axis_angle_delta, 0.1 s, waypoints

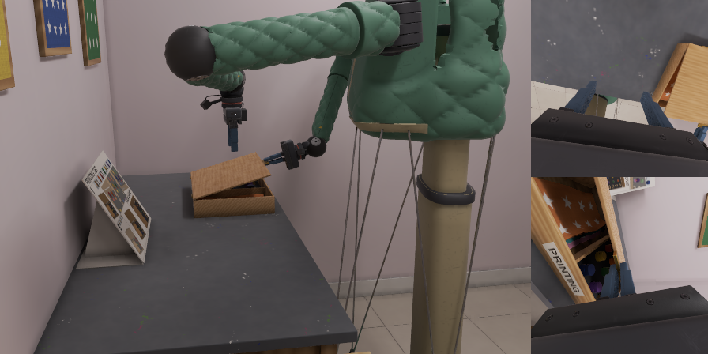R 470 -455 155, 94 23 -26, 25 6 97, 6. L 536 17 312, 0 0 -100, 24 -97 0, 79. Base. Camera 280 1697 635, 9 -97 -24, -100 -9 -1

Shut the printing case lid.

right position: -0.2 -0.2 -1.4; rotation: 0.10 -1.00 -0.01 2.8; gripper: 0.7
left position: 0.0 0.0 0.0; rotation: 0.88 0.05 -0.46 0.8
base: 0.0 0.0 0.0
